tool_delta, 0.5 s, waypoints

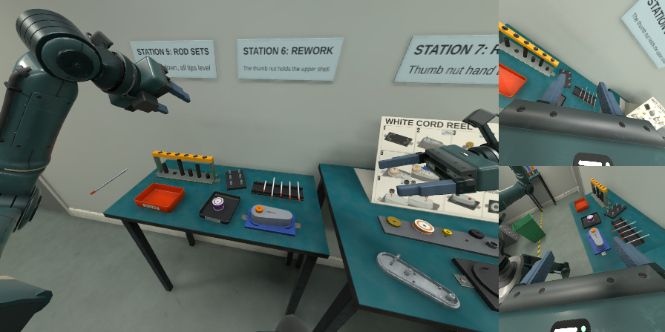R 317 217 295, -86 43 28, 35 10 93, 110. L -190 96 437, 25 51 82, 91 -41 -2, 60. Base. Camera 530, 0 55 84, 100 0 0

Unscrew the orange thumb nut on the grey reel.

R500500500 L352527622533451478485 B500500500
